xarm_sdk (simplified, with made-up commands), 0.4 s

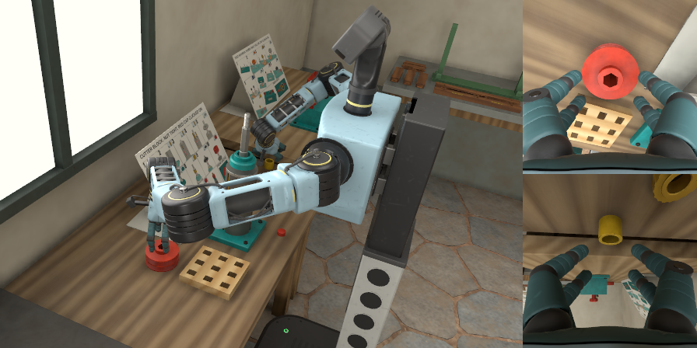R 387 -417 74, 6 -68 -73, 100 10 -1, 50, tips 19 -33 131, 19 33 131, -19 33 131, -19 -33 131. L 466 207 84, 0 0 -100, 36 -93 0, 66, tips 18 41 131, 19 -41 131, -19 -41 131, -19 41 131. Base. Camera -81 1073 954, 26 -80 -53, -92 -37 11
right.set_servo_cartesian([387.0, -416.5, 73.6, -179.5, 43.2, 95.9])
right.set_gripper_position(379)
right.move_thumb(18.6, -32.8, 131.3)
right.move_index(18.6, 33.2, 131.3)
right.move_middle(-18.6, 32.8, 131.0)
right.move_ring(-18.6, -32.7, 130.8)
left.set_servo_cartesian([465.6, 206.8, 84.4, 180.0, 0.1, 21.0])
left.set_gripper_position(504)
left.move_thumb(18.2, 41.5, 131.1)
left.move_index(18.6, -41.0, 131.0)
left.move_middle(-18.6, -40.6, 130.8)
left.move_ring(-18.6, 40.6, 130.8)
base.move(0.0, 0.0, 0.0)

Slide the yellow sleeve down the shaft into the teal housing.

right.set_servo_cartesian([389.7, -438.6, 48.1, -180.2, 42.7, 96.0])
right.set_gripper_position(380)
right.move_thumb(18.6, -32.9, 131.3)
right.move_index(18.6, 33.3, 131.3)
right.move_ring(-18.6, -32.8, 130.8)
left.set_servo_cartesian([465.6, 206.7, 84.9, 180.0, 0.1, 21.0])
left.set_gripper_position(502)
left.move_index(18.6, -41.4, 130.7)
left.move_middle(-18.6, -40.4, 130.9)
left.move_ring(-18.6, 40.4, 130.9)
base.move(0.0, 0.1, 0.0)
